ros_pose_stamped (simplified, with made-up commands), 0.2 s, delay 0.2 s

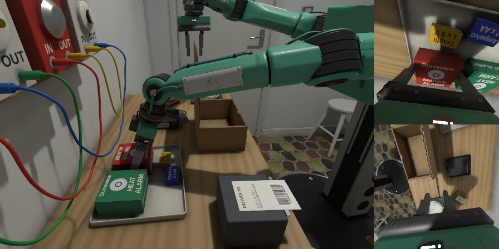R 674 -145 1104, 1 9 -100, 99 -16 0, 34. L 905 136 883, 40 -3 -92, 10 99 1, 106. Base. Camera 838 644 1245, -14 -86 -48, -98 18 -3
right_pose: {position: {x: 0.6740, y: -0.1450, z: 1.1044}, orientation: {x: -0.762, y: -0.646, z: -0.035, w: 0.031}}
right_gripper: {position: 0.0341}
left_pose: {position: {x: 0.9047, y: 0.1361, z: 0.8830}, orientation: {x: 0.051, y: 0.978, z: -0.005, w: 0.204}}
left_gripper: {position: 0.1060}
base: {forward: 0.0000, left: 0.0000, turn_left: 0.000}

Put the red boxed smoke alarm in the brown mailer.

right_pose: {position: {x: 0.6738, y: -0.1454, z: 1.1044}, orientation: {x: -0.762, y: -0.646, z: -0.035, w: 0.031}}
left_pose: {position: {x: 0.9044, y: 0.1355, z: 0.8795}, orientation: {x: 0.052, y: 0.977, z: -0.005, w: 0.206}}
left_gripper: {position: 0.0992}
base: {forward: 0.0000, left: -0.0001, turn_left: 0.000}
